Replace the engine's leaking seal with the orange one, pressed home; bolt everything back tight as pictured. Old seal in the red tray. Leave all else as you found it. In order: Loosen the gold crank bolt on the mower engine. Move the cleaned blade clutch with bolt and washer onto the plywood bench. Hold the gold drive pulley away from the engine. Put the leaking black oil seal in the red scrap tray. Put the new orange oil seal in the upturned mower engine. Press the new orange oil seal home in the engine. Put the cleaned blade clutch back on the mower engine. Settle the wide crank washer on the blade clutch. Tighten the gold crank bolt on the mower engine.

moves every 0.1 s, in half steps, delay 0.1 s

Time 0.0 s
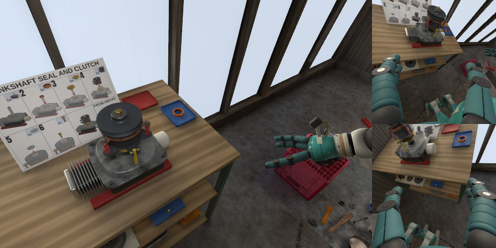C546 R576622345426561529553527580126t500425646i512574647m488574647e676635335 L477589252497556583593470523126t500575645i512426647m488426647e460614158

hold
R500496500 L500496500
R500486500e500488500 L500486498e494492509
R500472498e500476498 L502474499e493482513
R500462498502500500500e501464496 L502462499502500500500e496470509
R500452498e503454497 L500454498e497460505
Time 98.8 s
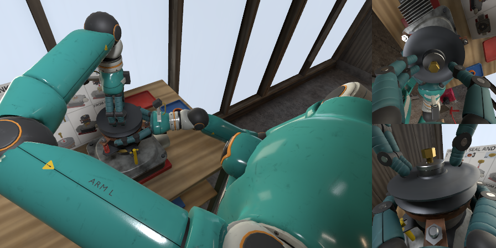C546 R460624363401511490490509599126t500426645i512572646m488572646e584652375 L460607364500600500489500599069t500542646i512455647m488458647e451560291

Rt500503501i500498501 L498490500t500523500i500477498m500474499
Rm500499500 L498490500t500524496i500475492m500474494
Ri500497500 Lt500518495i500484493m500484495
Rt500501500 Lt500510495i500493496m500492496
hold
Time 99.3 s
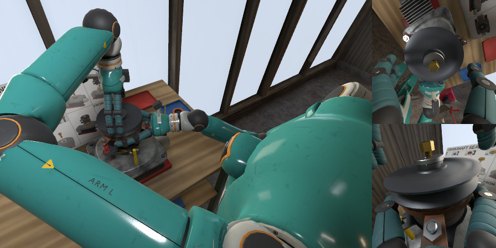C546 R460625363401511489490510599126t500428646i512572647m488571646e585652374 L459605364500600500489500599126t500580643i512417642m488419643e451559291

Ri500498500 L499496498i500501501
hold
hold
Ri500499501 L500500500
hold
hold
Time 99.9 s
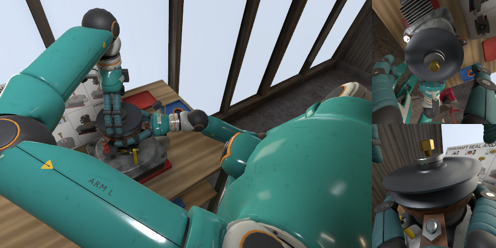C546 R460626363401511489491510599125t500429646i512571646m488570647e585652374 L459605364500600500489500599126t500584640i512417641m488417642e450559291

hold
Ri500498501
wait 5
L500500500
hold
hold
hold
Ri500497501
hold
hold
hold
R500504500i500497500 L498512500
R500508500 L498526500
R498510501 L498532500
R498508501502500500500i500499500 L498530500
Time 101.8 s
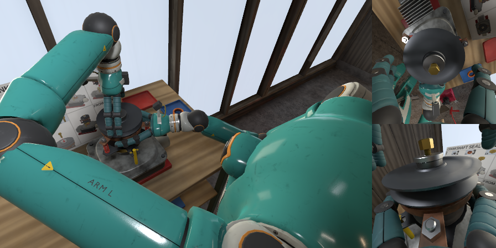C546 R460626363401511489490510599124t500429646i512569647m488570647e585653374 L459608364500600500489500599126t500584640i512417641m488417641e450561290

R498506501i500502500 L498528500
L498526500
Ri500502500 L500516500
hold
hold
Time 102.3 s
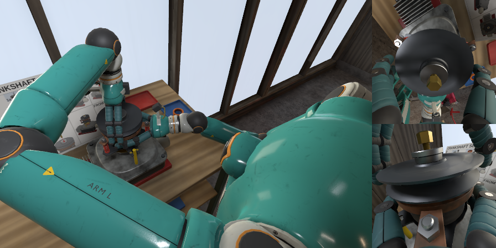C546 R460628363401511489490510599125t500429646i512570647m488570647e586653374 L458615364500600500489500599126t500584640i512417641m488417641e449564290

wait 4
Rt500508500i500492500m500491500 Lt500493505i500510505m500509505
Rt500512500i500488500m500488500 Lt500489506i500514505m500513505
Rt500511500i500489500m500488500 Lt500489505i500513504m500513504
Rt500499500i500489500m500501500 Lt500495502i500509502m500510502
Rt500504502i500494501m500492502 Lt500485505i500516504m500510504
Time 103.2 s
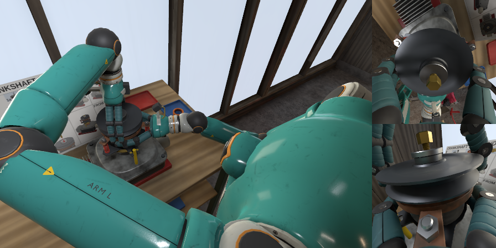C546 R460628363401511490491509599108t500437645i512561646m488563646e586652374 L458615364500600500489500599126t500576644i512428646m488427645e449564290

Rt500526503i500480502m500476503 Lt500464508i500531506m500524507
Rt500547498i500464500m500461500 Lt500446505i500544504m500539506
R500498498t500551496i500459499m500457499 Lm500540506
Rt500551494i500456497m500455497 L500504500498502500500t500445503i500548501m500545505
Rt500551493m500455497 Li500549501
L500506498
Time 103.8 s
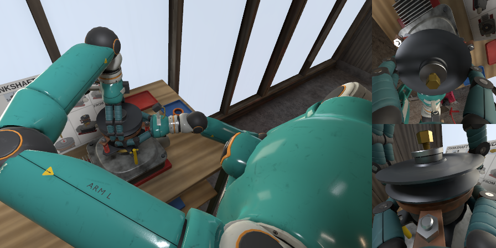C546 R460628363401511489490509599105t500439647i512560647m488562647e586652375 L458614364500600501489499599125t500571646i512430646m488429646e449564290

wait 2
R500496500 L500504498
R500492500 L500500498
R500486500 L500496498
R500482498 L500494498
R502476499 L500490498498502500500
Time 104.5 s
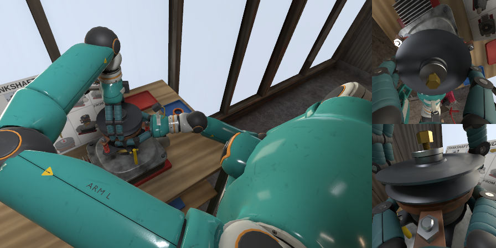C546 R460628363401511490490509599105t500439646i512560647m488562647e585653375 L458614364500600501489499599125t500571646i512430646m488429646e449564290

R502472499 L500486498
R502468499 L500484498
R502464499 L502480499
R500462498 L502480499
R500462498 L502482500
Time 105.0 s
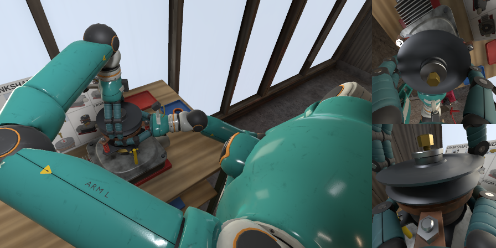C546 R460627363401512490491508599105t500439646i512560647m488562647e585652375 L458612364500600500489500599124t500571646i512432646m488430647e449563290

R502464499 L502484499
R502462499 L504484499
R500456498 L504480499
R502498499499500504500 L504500499
hold
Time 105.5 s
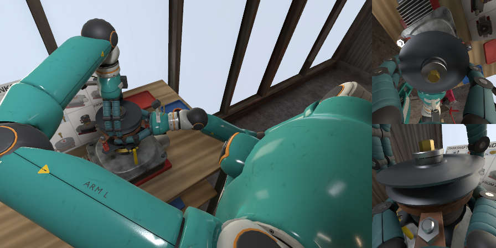C546 R460624363401513490491509599105t500439646i512560647m488561647e584652375 L458609364500600501489499599124t500572646i512433646m488431647e450562290

hold
hold
hold
hold
R502486500498500501500 L504490501
R502482500 L504486501
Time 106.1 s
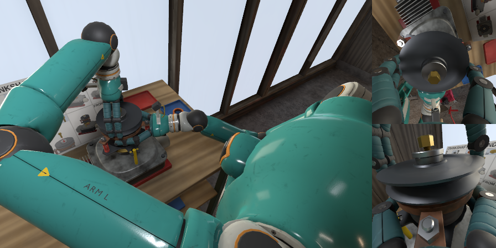C546 R460627363401512489490509599105t500439646i512560647m488562647e585652375 L458611363500600502488498599124t500573646i512433646m488431647e449563289

R502478500 L506482501
R502474500 L506478501
R502470499497500503500 L506476501
R502466499 L505478503
R504498499500500500500 L504498499500500500500
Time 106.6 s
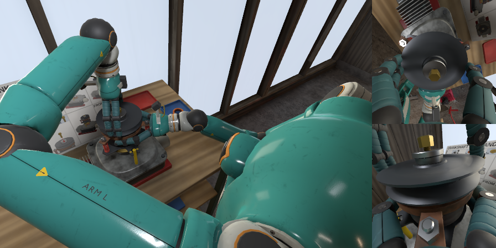C546 R460627363401512489490509599105t500439646i512560647m488561647e585652375 L457609363500600502489498599123t500572646i512433646m488432648e449562289

R502498499500500502500 L506504501498502500500
L505522503t500465492i500533496m500535498
R502492500 Lt500479491i500513497m500538493
R502492500496500499500 Lt500477485i500516492m500537490
Lt500476485i500519491m500541489
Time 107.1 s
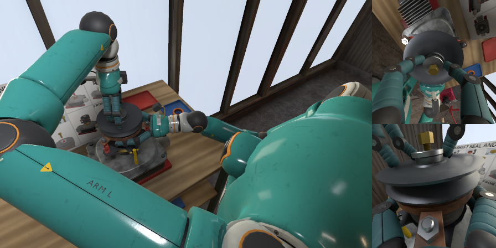C546 R460628363401511489490508599105t500439646i512560647m488562647e586652375 L458607364501600501490499599047t500526648i512475647m488450650e450560290

L502520500t500464480i500532487m500549487
R500492500496500501500 L503514503500500502500t500483496i500512498m500522500
L506510500t500502503i500498502m500482504
L507504498500500502500t500504503i500496501m500477504
L505504495t500505502i500496501m500477503
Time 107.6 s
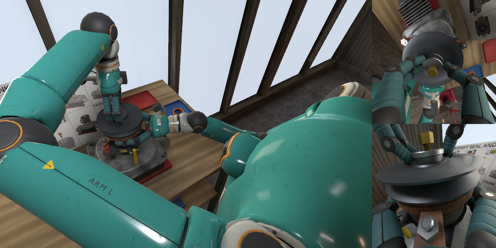C546 R460628363401510489490508599105t500439646i512560647m488562647e586652375 L458607364500600500489500599038t500526646i512475646m488467648e450561291

L503504495t500505500i500496500m500481501
Rt500552493i500458497 L501502496t500515499i500484500m500475499
L501500496t500524499i500477500m500465493
L500496498t500528499i500473500m500458484
L502496499t500528499i500473500m500468483
